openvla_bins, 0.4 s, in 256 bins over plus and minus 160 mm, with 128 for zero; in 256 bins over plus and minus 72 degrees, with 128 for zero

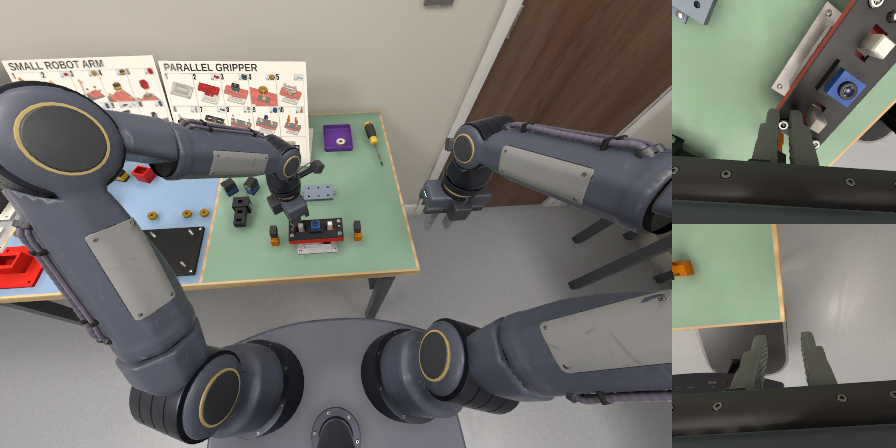R 221 -3 588, 0 52 85, 100 -6 4, 32. L -110 -10 705, 1 52 85, 53 72 -45, 9. Base. Head -4 58. Camera 671, 0 -53 -85

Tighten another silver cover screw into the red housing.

128 128 128 128 128 128 73 128 128 128 128 128 128 56 128 128 128 128 128
